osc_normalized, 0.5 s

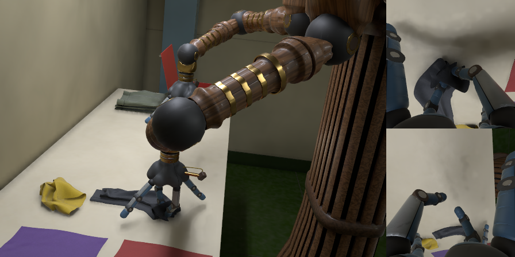R 481 -289 179, 0 1 -100, -44 90 0, 35, tips 0 -27 179, 143 0 160, 0 27 179, -143 0 161. L 470 118 22, 0 0 -100, -61 79 0, 12, tips 0 17 179, 142 0 161, 0 -15 178, -146 0 157. Base. Camera 330 1268 739, 6 -94 -35, -99 -10 9

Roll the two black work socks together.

[0.000, 0.000, 0.000, 0.000, 0.000, 0.000, 0.64, 0.000, 0.000, 0.000, 0.000, 0.000, 0.000, 0.000, 0.000, 0.000, 0.000, 0.000, 0.000, 0.001, -0.007, -0.004, 0.000, 0.000, 0.000, 1.00, 0.000, -0.038, -0.001, 0.000, 0.000, 0.000, 0.000, 0.034, 0.002, 0.000, 0.000, 0.000, 0.000, 0.000, 0.000]
